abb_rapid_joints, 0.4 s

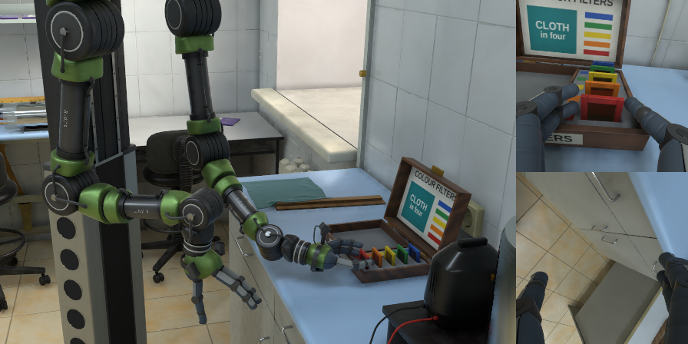R joints 0 -18 117 0 -107 0, 400 -221 41, 52 0 -85, 85 0 52, 126, tips 0 -75 146, 12 74 147, -12 74 147. L joints -29 3 64 -119 -32 -139, 609 131 52, 77 62 -13, 63 -78 0, 53, tips 0 36 145, 12 -35 147, -12 -35 147. Torso joints 781. Base. Camera 914 -1230 759, -38 86 -33, 91 40 1
T_ROB_R: MoveAbsJ [0.0,-18.3,116.9,0.1,-106.9,-0.1], vmax, fine, tool0;
T_ROB_R: g_MoveTo 126.1;
T_ROB_R: Set_thumb [0.0,-74.9,145.6];
T_ROB_R: Set_index [11.5,73.7,146.7];
T_ROB_R: Set_middle [-11.5,73.7,146.7];
T_ROB_L: MoveAbsJ [-29.1,2.8,63.8,-119.4,-32.0,-138.9], vmax, fine, tool0;
T_ROB_L: g_MoveTo 53.4;
T_ROB_L: Set_thumb [0.0,35.5,145.4];
T_ROB_L: Set_index [11.5,-35.0,146.7];
T_ROB_L: Set_middle [-11.5,-34.9,146.6];
Set_torso [781.5];
Set_base [0.0,0.0,0.0];

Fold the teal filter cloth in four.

T_ROB_R: Set_index [11.5,73.6,146.8];
T_ROB_R: Set_middle [-11.5,73.6,146.8];
T_ROB_L: MoveAbsJ [-30.2,1.2,68.4,-114.0,-31.6,-144.8], vmax, fine, tool0;
T_ROB_L: g_MoveTo 60.0;
T_ROB_L: Set_thumb [0.0,39.3,145.4];
T_ROB_L: Set_index [11.5,-37.9,146.8];
T_ROB_L: Set_middle [-11.5,-37.8,146.6];
Set_base [0.0,-0.2,0.0];
